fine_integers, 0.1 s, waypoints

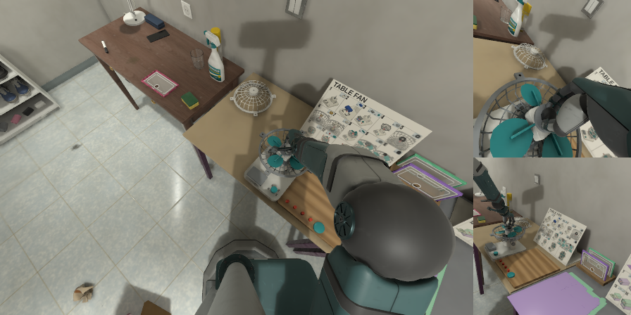R 145 603 190, -7 2 -100, 27 96 0, 21, tips 11 27 124, 21 62 125, 4 65 125. Base. Head 90 65. Camera -61 234 884, 0 42 -91, 100 0 0
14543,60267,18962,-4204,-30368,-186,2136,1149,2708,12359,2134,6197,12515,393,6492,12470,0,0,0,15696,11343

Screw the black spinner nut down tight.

14765,60085,18950,-4326,-30328,-145,636,2086,5611,11263,2021,4168,11670,441,5289,12032,6,0,-5,15655,11340
